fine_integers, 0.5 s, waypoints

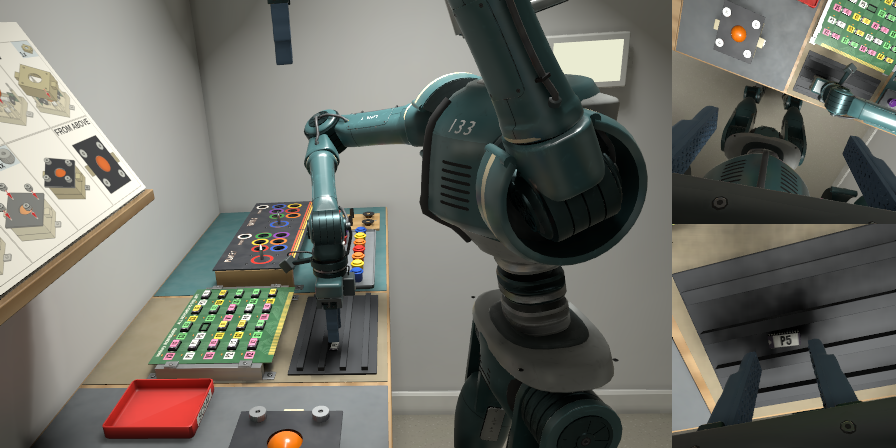R 308 -156 911, 0 1 -100, -14 -99 -1, 43. L 353 0 1438, 0 0 -100, 0 -100 0, 110. Base. Camera 339 830 1482, -5 -94 -34, -100 7 -7
30808,-15597,91073,-31261,2225,6,4256,35275,-19,143813,31408,4,12,11000,0,0,0

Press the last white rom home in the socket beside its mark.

30836,-15747,88323,-31256,2228,7,4256,35278,-14,143814,31406,4,12,11000,2,-2,0
